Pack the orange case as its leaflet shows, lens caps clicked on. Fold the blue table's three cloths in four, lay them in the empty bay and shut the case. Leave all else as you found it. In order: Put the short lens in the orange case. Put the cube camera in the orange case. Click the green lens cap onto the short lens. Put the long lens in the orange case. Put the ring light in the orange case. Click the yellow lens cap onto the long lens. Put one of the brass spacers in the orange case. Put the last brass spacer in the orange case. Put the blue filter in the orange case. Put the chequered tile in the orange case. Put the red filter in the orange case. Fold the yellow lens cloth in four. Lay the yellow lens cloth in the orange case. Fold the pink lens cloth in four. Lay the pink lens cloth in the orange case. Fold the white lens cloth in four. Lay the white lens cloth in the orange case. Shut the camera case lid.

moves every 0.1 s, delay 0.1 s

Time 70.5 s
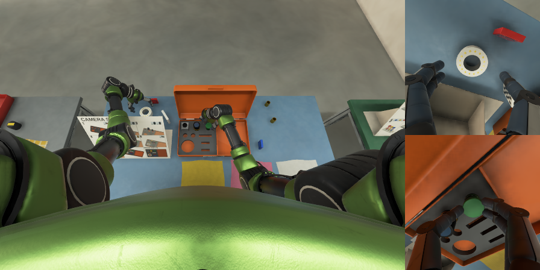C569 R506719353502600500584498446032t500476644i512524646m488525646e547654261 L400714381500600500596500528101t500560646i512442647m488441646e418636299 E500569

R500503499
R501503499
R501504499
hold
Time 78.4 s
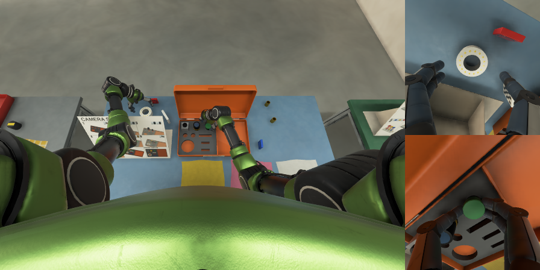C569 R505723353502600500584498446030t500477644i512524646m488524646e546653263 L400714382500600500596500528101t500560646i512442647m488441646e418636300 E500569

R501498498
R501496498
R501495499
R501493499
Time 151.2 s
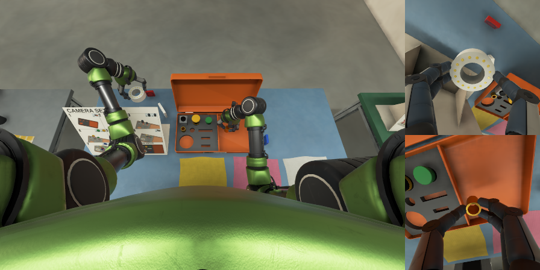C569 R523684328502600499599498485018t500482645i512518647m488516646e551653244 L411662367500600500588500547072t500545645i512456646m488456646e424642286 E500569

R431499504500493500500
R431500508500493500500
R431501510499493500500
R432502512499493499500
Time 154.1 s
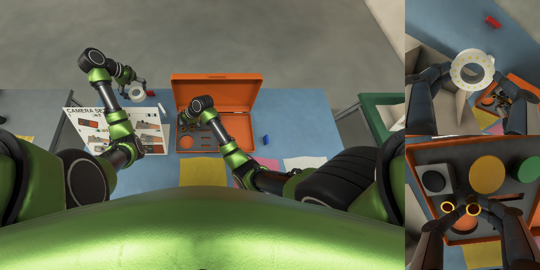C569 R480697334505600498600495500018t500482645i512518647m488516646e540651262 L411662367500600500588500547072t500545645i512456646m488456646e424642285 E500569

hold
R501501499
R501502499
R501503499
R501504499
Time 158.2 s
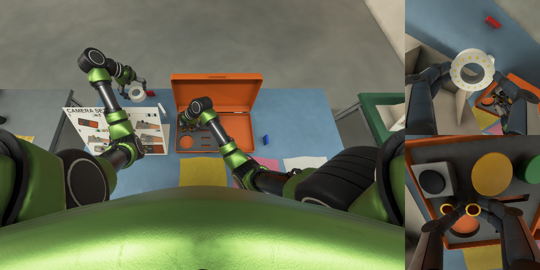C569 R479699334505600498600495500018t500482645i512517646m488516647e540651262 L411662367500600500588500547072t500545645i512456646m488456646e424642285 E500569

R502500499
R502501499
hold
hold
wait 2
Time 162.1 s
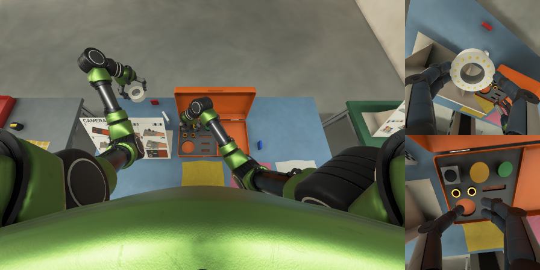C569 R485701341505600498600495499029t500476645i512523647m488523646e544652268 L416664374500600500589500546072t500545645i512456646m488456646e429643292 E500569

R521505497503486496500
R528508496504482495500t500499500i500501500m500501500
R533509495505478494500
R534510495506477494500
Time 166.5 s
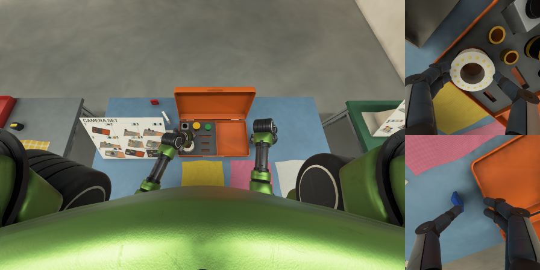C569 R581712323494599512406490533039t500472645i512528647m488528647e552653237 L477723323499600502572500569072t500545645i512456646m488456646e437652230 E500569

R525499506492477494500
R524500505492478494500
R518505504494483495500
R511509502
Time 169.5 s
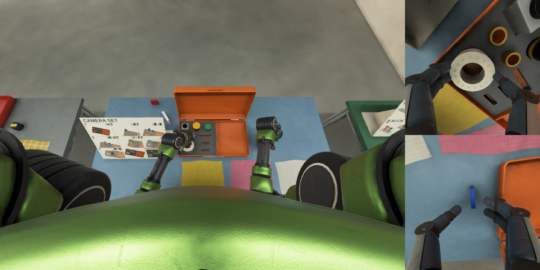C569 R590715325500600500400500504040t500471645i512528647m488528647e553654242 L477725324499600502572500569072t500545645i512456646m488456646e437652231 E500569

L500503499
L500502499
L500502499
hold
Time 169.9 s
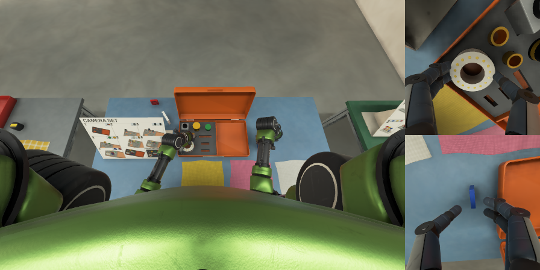C569 R590715325500600500400500504040t500471645i512528647m488528647e553654242 L477726324499600501572500569072t500545645i512456646m488456646e437652231 E500569

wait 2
L500500499
L500501499
L500502499
L500503499
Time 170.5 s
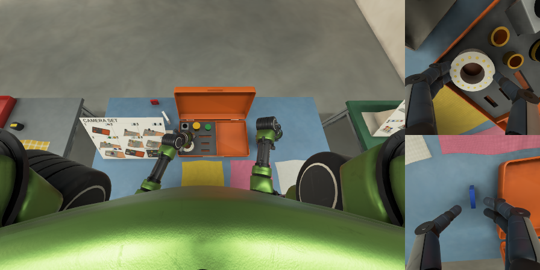C569 R590715325500600500400500504040t500471645i512528647m488528647e553654242 L477727324499600502572500569072t500545645i512456646m488456646e437652231 E500569

L500504499
L500504499
L500504499
L500503499
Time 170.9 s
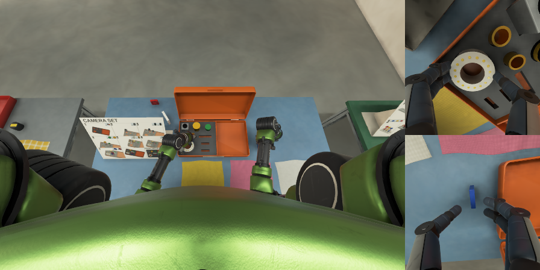C569 R590715325500600500400500504040t500471645i512528647m488528647e553654242 L477728324499600502572500569072t500545645i512456646m488456646e438652231 E500569

hold
hold
hold
Lt500486500i500511499m500511499
Lt500495500i500504500m500504500
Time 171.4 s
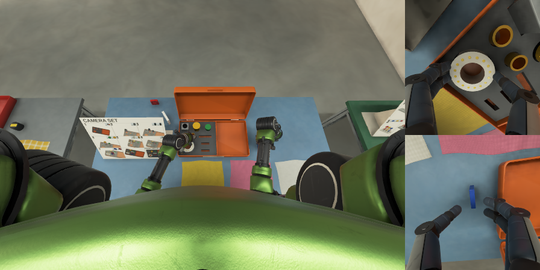C569 R590715325500600500400500504040t500471645i512528647m488528647e553654242 L477729324499600502572500569072t500546645i512456646m488456646e438652231 E500569

Lt500501500i500499500m500499500
Lt500502500i500498500m500498500
Lt500503500i500497500m500497500
Lt500503500i500497500m500497500
hold
Lt500501500
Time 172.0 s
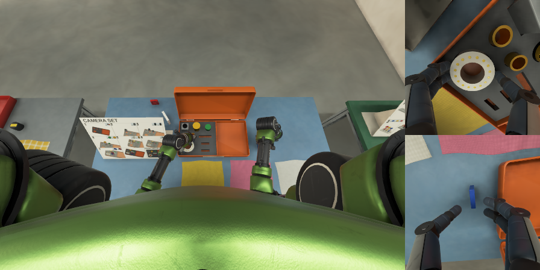C569 R590715325500600500400500504040t500471645i512528647m488528647e553654242 L477729324499600502572500569080t500550645i512452647m488452647e438652231 E500569

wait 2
L500495499
L500488499t500499500i500501500m500501500
L502478501500501500500
L505471505501502501500t500495500i500504500m500504500
L514468514502505502500
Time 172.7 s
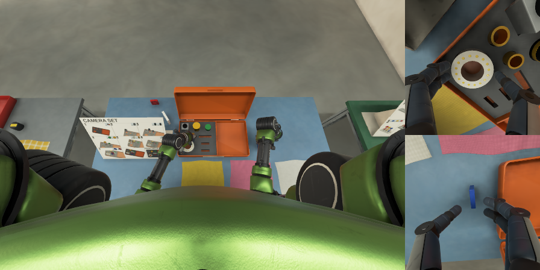C569 R590715325500600500400500504040t500471645i512528647m488528647e553654242 L477726324499600502572500569080t500549645i512452647m488452647e437652231 E500569

L523469523504508503500
L529471531505511504500t500495500i500505500m500505500
L528473536504513504500t500495500i500505500m500505500
L514473539500514501500t500495500i500505500m500505500
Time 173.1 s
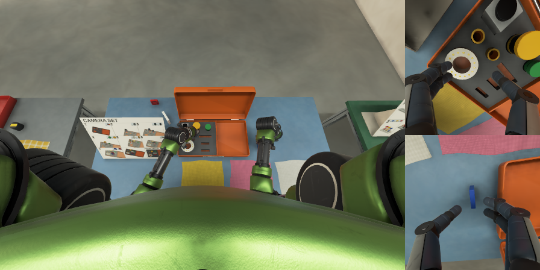C569 R590715325500600500400500504040t500471645i512528647m488528647e553654242 L483717330496600505577500564071t500544645i512456647m488456647e438653237 E500569

L497474540495514498500t500495500i500505500m500505500
L477477536490512495500t500495500i500505500m500505500
L462480531486510493500t500495500i500505500m500505500
L452484525484508492500t500499500i500501500m500501500
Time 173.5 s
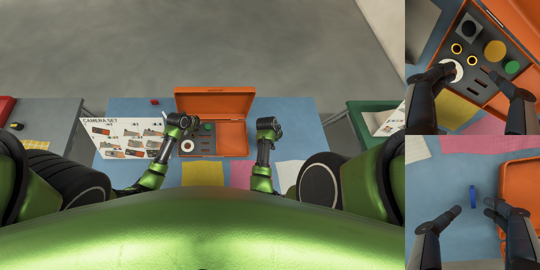C569 R590715325500600500400500504040t500471645i512528647m488528647e553654242 L484709342497600503585501552059t500538645i512462647m488462647e444654249 E500569

L446486521483507491500t500495500i500504500m500504500
R499501499 L444489519482506491500t500498500
R500503499500500501500t500501500i500499500m500499500 L443489517482505491500t500496500
R500507499t500504499i500496499m500497499 L444490517482505492500t500499500i500502500m500502500
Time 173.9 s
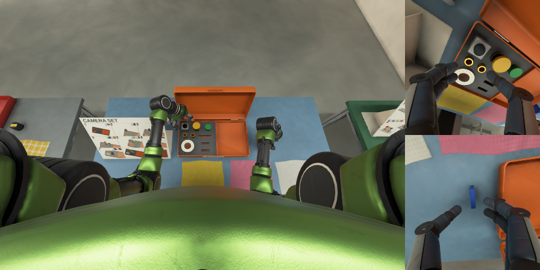C569 R590715325500600500400500504040t500471645i512528647m488528647e553654242 L470705349506599485590502544051t500534645i512466647m488466647e445654263 E500569

R500509499500500502500t500503500i500497500m500497500 L444490517483504492500t500495499i500503499m500503499
R500511499500500503500t500503499i500497499 L445490519484504493500t500499500i500502500m500502500
R500511499500500503500t500501500i500499500m500498500 L446491521486502493500t500497500i500502500m500502500
R500511499t500502500i500498500 L448492526489500495500t500501500
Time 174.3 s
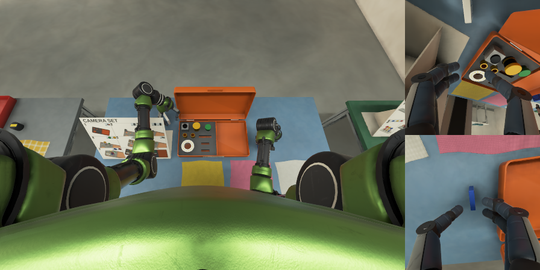C569 R590718325498600500400498504033t500475645i512524646m488525647e553654242 L450701355514592464592501539045t500531645i512469646m488469646e439648285 E500569

R499512499500500502500m500498500 L453494530493498496500i500500501m500500501
R499512499t500502500i500498500m500498500 L463497537500494500500t500501500i500501500m500501500
R500512499i500498500m500498500 L475501541507490504500
R500511498t500502500m500498500 L489511538511488506500t500496499i500503499m500503499
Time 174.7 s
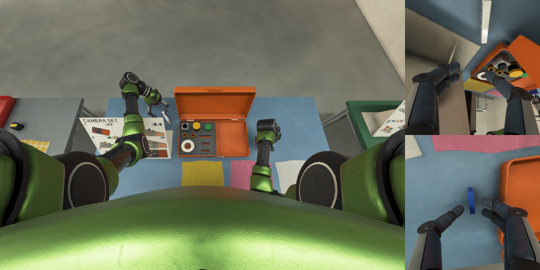C569 R590721325496600500400496504030t500476645i512523646m488523646e553654242 L438700363519589458591500541045t500531645i512469647m488469647e433642296 E500569

R501511499 L500520530512489506500t500500501i500501500m500501500
R501510499t500502500i500498500m500498500 L508528516509492505500t500497500i500503500m500503500
R501508499t500499500i500501500m500501500 L513531505t500501500i500500501m500500501
Rt500503499i500497499m500497499 L514528498i500499500
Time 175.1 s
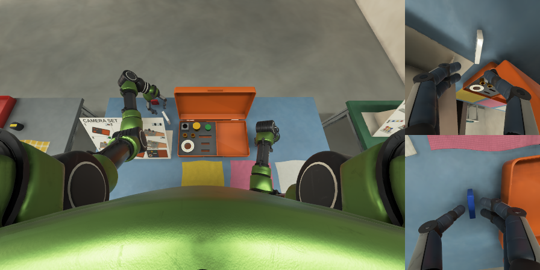C569 R590725324495600500400495504026t500478645i512521646m488521646e553654243 L436705374518593469586500551041t500530645i512472646m488472646e432640299 E500569

R500502499t500500501i500500501m500500501 L512523495t500501500i500499500m500499500
Ri500500501m500500501 L508514495
L504508496501500500500
hold
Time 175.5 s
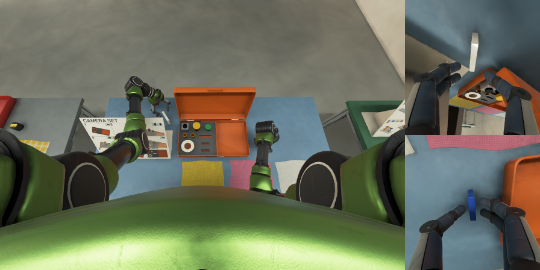C569 R590726325495600500400495504025t500478645i512521647m488521647e553654243 L439713374517594471585501553042t500530645i512471647m488471647e434641298 E500569

hold
hold
L500501500
L500504500500500501500t500497499i500503499m500503499
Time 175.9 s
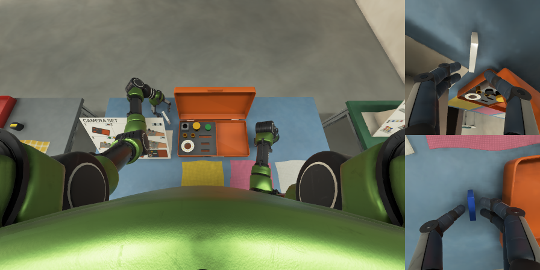C569 R590726325495600500400495504026t500478646i512521647m488521647e553654243 L440714373517594472585500553042t500530645i512471647m488471647e434641297 E500569

L500508500499500502500t500498500i500502500m500502500
L500512499t500497500i500503500m500503500
L500514499499500502500t500499501
L500515499499500502500t500497500i500502500m500502500
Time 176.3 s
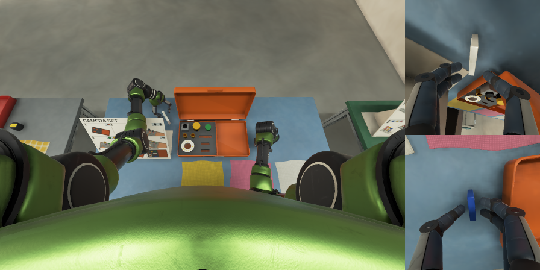C569 R590726325495600500400495504026t500478646i512521647m488521647e553654243 L440717374516594471585502553037t500527645i512474646m488474646e434641299 E500569

L499514499499500502500t500492498i500506499m500506499
L499513499t500499500i500501500m500501500
L500512499t500496499i500503499m500503499
L500511499t500500502i500501501m500501501
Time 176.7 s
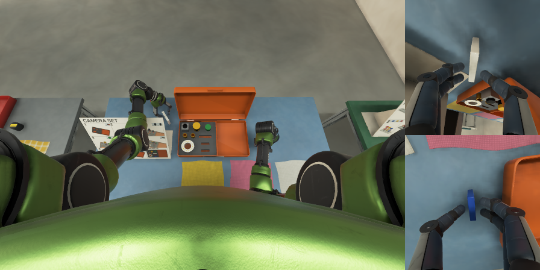C569 R590726325495600500400495504026t500478646i512521647m488521647e553654243 L439721374514594470585504553029t500523644i512477646m488477646e434639301 E500569

L500509499t500497500i500502500m500502500
L500507499t500492498i500507499m500507499
L500504499t500501500i500500501m500500501
Li500498501m500498501
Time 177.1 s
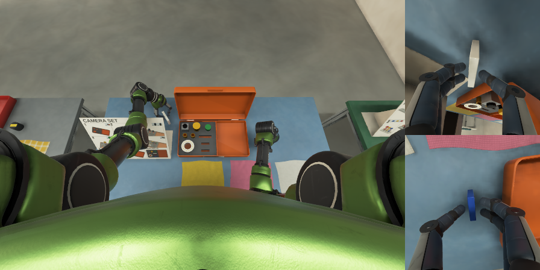C569 R590726325495600500400495504026t500478646i512521647m488521647e553654243 L439725374514594470585504553020t500518644i512481646m488481646e433638303 E500569

hold
L500500499
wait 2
Rt500505500i500494500m500494500 Lt500497501i500505500m500505500
Rt500506500 Lt500496501i500506500m500506500
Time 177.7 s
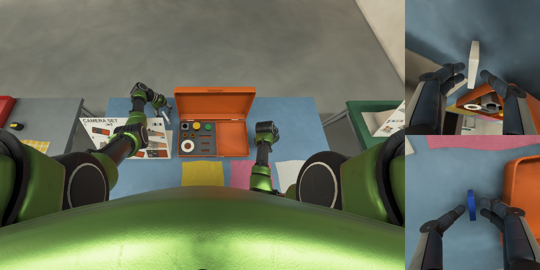C569 R590726325495600500400495504026t500478646i512521647m488521647e553654243 L439725374514594470585504553028t500523645i512478647m488478647e433638303 E500569

Rt500506499i500494499m500493499 Lt500495500i500506500m500506500
Rt500506499i500493499m500493499 Lt500494500i500506500m500506500
Rt500506500m500494500 Lt500494500i500506500m500506500
Ri500495500m500495500 Lt500494500i500506500m500506500
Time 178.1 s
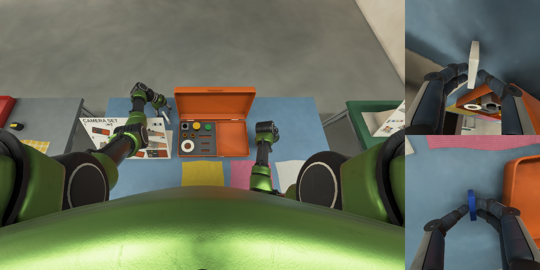C569 R590726325495600500400495504009t500486646i512513647m488513647e553654243 L439725374514594470585504553013t500516646i512486647m488486647e433638303 E500569

Rt500502499i500498499m500498499 Lt500499500i500503500m500501500
Rt500508496i500494497m500493497 Lt500493497i500505498m500505498
Rt500514493i500490495m500489495 Lt500487494i500509495m500510495
Rt500515492i500489495m500488494 Lt500483492i500513494m500513494
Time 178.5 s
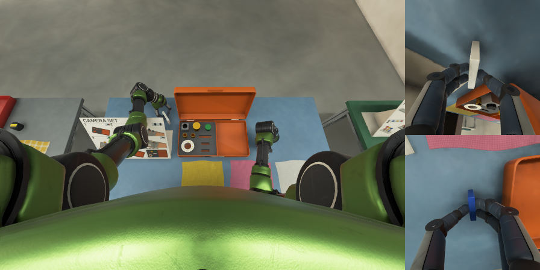C569 R590726325495600500400495504008t500487645i512512646m488512647e553654243 L439725374514594470585504553010t500514646i512487647m488487647e433638303 E500569

Rt500515493i500488495m500487494
Li500513495m500513495
hold
hold
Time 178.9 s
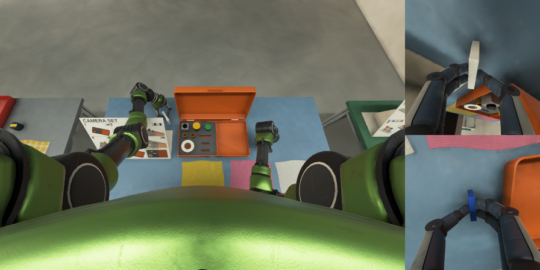C569 R590726325495600500400495504006t500488644i512512646m488511646e553654243 L439725374514594470585504553009t500513645i512488647m488488647e433638303 E500569

hold
L500493499
L500487499
L500477498
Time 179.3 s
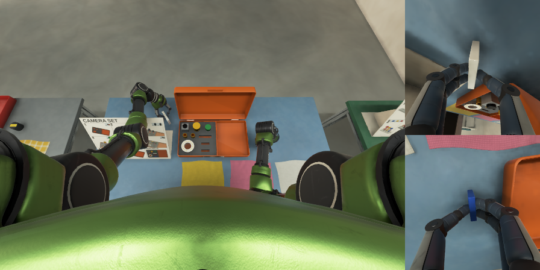C569 R590726325495600500400495504006t500488644i512512646m488511646e553654243 L439724374514594470585504553009t500513645i512488647m488488647e433638303 E500569

L501467497
L501456495501499500500
L502449492502499499500
L502444489502499498500
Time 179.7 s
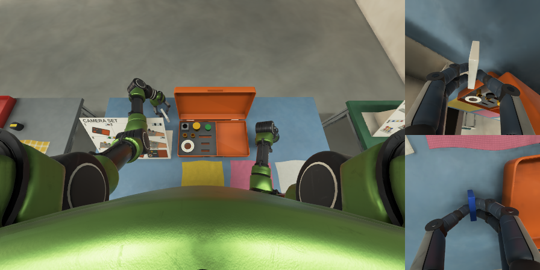C569 R590726324495600500400495504006t500488644i512512646m488511646e553654243 L440714373514595471585504553009t500513645i512488647m488488647e434641298 E500569

L504442486502500498500
L505442483501503498500
L508442481501506498500
L512444478500510499500
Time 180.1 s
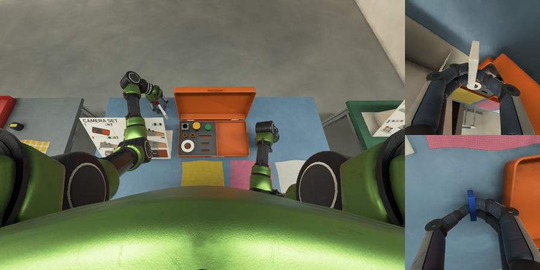C569 R590726325495600500400495504006t500488644i512512646m488511646e553654243 L441697369515595473585501553009t500513645i512488647m488488647e436645291 E500569

L518447476500513500500
L527453476502514501500
L537460477504514501500
L547470480506513502500
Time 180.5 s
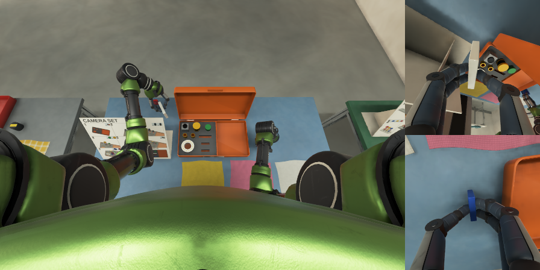C569 R590726325495600500400495504006t500488644i512512646m488511646e553654243 L446681363512596473591500541009t500513645i512488647m488488647e438647287 E500569

L553479483507512502500
L557489484507512502500
L558497484507512501500
L556507481506514500500
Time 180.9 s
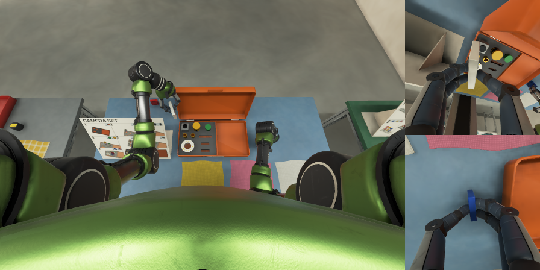C569 R590726325495600500400495504006t500488644i512512646m488511646e553654243 L465675357506598480596500527009t500513645i512488647m488488647e444649282 E500569

L553515478505516499500
L548523474503519498500
L544529472502521498500
L539532472501523497500
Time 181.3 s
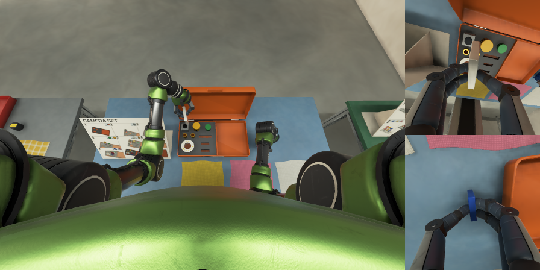C569 R590726325495600500400495504006t500488644i512512646m488511646e553654243 L480681350503599484600498508009t500513645i512488647m488488647e448651276 E500569

L534532473502524497500
L529529476503525498500
L523525479505526499500
L518519484507526500500
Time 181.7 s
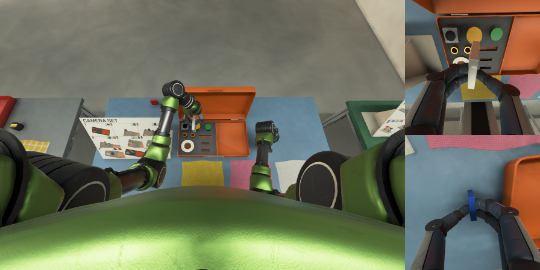C569 R590726325495600500400495504006t500488644i512512646m488511646e553654243 L489690343501599485599497485009t500513645i512488647m488488647e450652272 E500569

L513514487508525500500
L510509490510524500500
L507507492510524501500
L505505494511524502500
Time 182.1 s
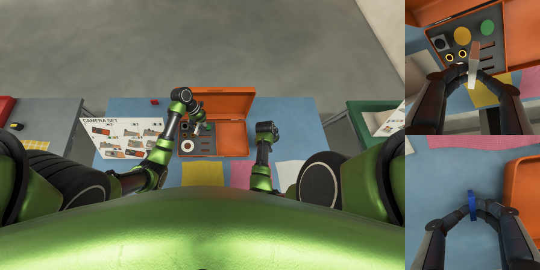C569 R590726325495600500400495504006t500488644i512512646m488511646e553654243 L494695339498600496590500456009t500513645i512488647m488488647e451652269 E500569

L505504495512524502500
L504504495512523503500
L504504495512523503500
L504504495513523504500
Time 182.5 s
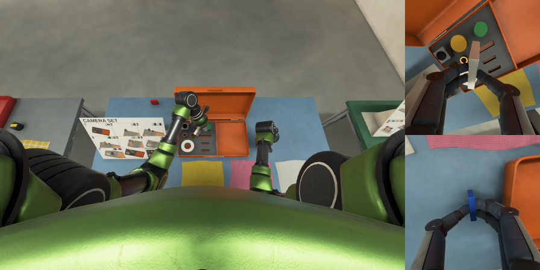C569 R590726325495600500400495504006t500488644i512512646m488511646e553654243 L495696339496600508578508438009t500513645i512488647m488488647e451653267 E500569

L504503495513523504500
L503503495514522505500
L503503495514522506500
L503503495514522506500
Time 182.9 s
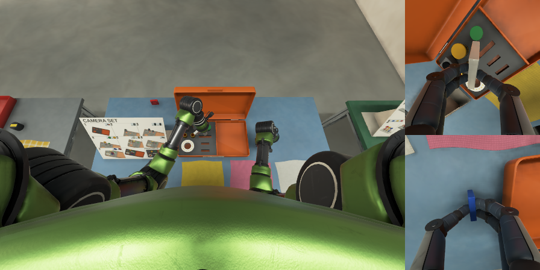C569 R590726325495600500400495504006t500488644i512512646m488511646e553654243 L496698338495597525557524421009t500513645i512488647m488488647e450654262 E500569

Rt500513494 L503504495513522507500
L503504495513522507500t500486494i500514494m500514494
L503504496513522508500
L503504496513522509500
